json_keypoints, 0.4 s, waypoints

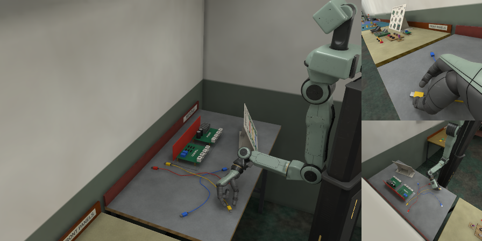R 290 267 32, -54 34 -76, 53 85 0, 15, tips 19 32 148, 20 80 150, 8 52 90, -13 48 79. Base. Camera -557 1321 1221, 66 -58 -48, -66 -75 -1
{"arm": {"points": [355.2, 225.8, 124.1, 280.6, 252.4, 32.3, 299.1, 281.8, 32.4], "thumb": [19.3, 32.1, 148.5], "index": [20.2, 79.8, 150.3], "middle": [7.9, 52.1, 90.0], "ring": [-13.4, 48.4, 79.4]}, "base": [0.0, 0.0, 0.000]}

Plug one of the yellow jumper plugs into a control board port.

{"arm": {"points": [354.9, 226.8, 107.7, 279.5, 252.1, 15.9, 299.8, 284.3, 16.0], "thumb": [19.3, 30.2, 148.5], "index": [20.2, 82.7, 150.3], "middle": [7.7, 52.4, 89.5], "ring": [-13.4, 48.4, 79.3]}}
